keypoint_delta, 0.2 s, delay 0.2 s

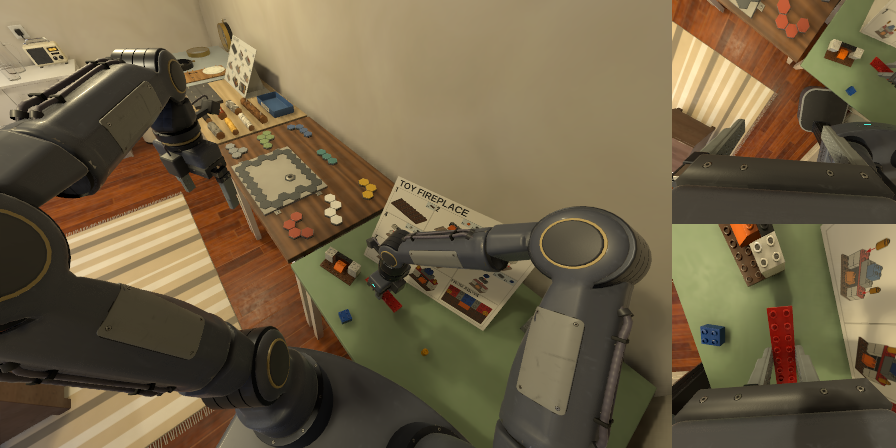R 141 698 331, 0 100 1, 81 0 59, 31. L -263 362 391, 0 100 0, 91 0 -42, 110. Base. Camera 763, 0 76 65, 100 0 0

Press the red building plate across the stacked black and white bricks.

R443462561527500514474500483 L500500500500501501500500501 B500500500
